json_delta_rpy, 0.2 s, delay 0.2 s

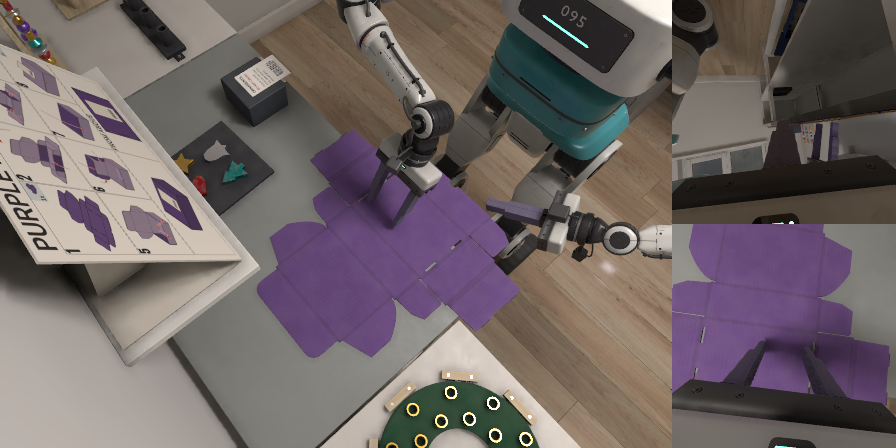R 500 -45 830, 32 0 -95, 0 -100 0, 69. L 302 100 806, 33 -88 -34, 94 35 1, 0. Base. Camera 880 244 1767, -26 -32 -91, -76 64 0

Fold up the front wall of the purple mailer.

{"right": {"position": {"x": -0.1, "y": 0.1, "z": -2.4}}, "left": {"position": {"x": 0.6, "y": -7.6, "z": -8.5}, "rotation": {"roll": -3.3, "pitch": -0.8, "yaw": 1.8}}}
